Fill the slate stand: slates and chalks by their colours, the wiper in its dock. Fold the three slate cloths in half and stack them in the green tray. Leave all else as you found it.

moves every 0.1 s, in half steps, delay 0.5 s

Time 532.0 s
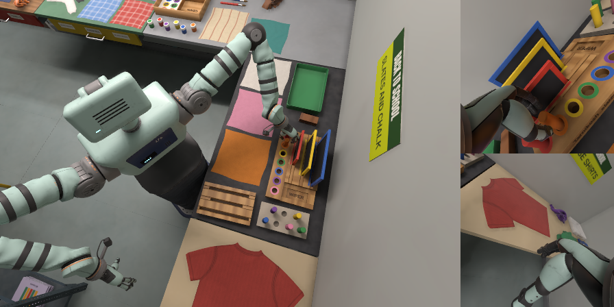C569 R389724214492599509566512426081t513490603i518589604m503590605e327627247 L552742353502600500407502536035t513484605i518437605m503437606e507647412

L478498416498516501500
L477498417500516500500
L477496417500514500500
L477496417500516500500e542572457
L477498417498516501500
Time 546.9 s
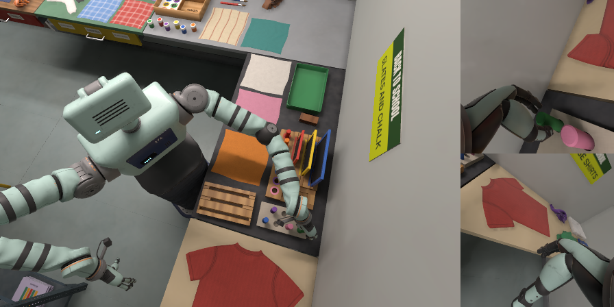C569 R389724214492599509566512426081t513490603i518589604m503590605e327627247 L560748251500600500428500570035t513485604i518437605m504437605e522698339

Lt500495500i500505500m500505500
hold
Li500505500m500505500
Lt500496500i500505500m500506500
Lt500496500i500505500m500505500
Lt500496500i500505500m500506500
Lt500496500i500505500m500506500
Lt500501500i500505500m500506500
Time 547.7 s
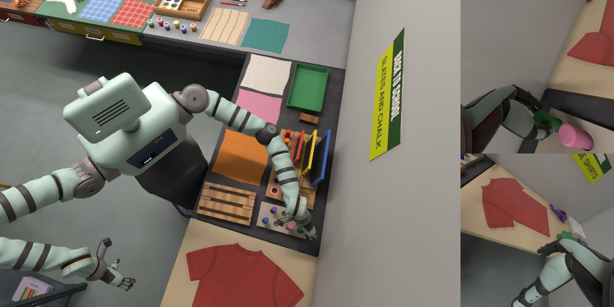C569 R389724214492599509566512426081t513490603i518589604m503590605e327627247 L560748251500600500428500570027t513481604i518441605m504441605e522698339

Lt500497499i500501499m500501499
Lt500492498i499503499m500501499
Lt501486496i499504498m500501498
Li499506498m500503498
Lt501489497i500507498m500505498
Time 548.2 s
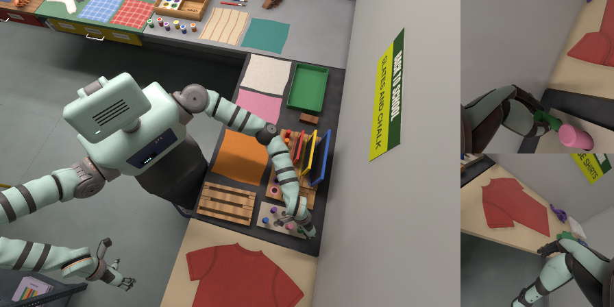C569 R389724214492599509566512426081t513490603i518589604m503590605e327627247 L560748251500600500428500570017t513478605i518447606m504448606e522698339

hold
Lt500493499i500505499m500504499
hold
hold
L498488501m500503499
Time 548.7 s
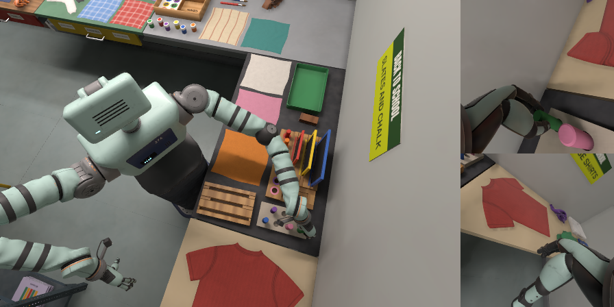C569 R389724214492599509566512426081t513490603i518589604m503590605e327627247 L560748251500600500428500570015t513476604i517447605m504447605e522698339

L498478501
L500472500
L501468502
L500458503
L498446501
